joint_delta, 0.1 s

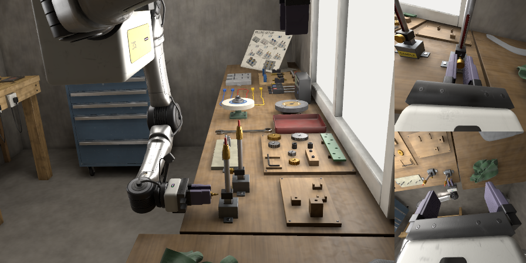R joints 101 41 -84 119 104 -98 80, 424 -146 488, 0 0 -100, 0 -100 0, 94. L joints 5 13 -95 88 -85 -94 -74, 223 -14 59, 100 1 0, 1 -100 0, 16. Torso joints 670. Camera 327 -931 555, -12 94 -33, 99 10 -7

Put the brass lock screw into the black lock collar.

L505503502503503507500492
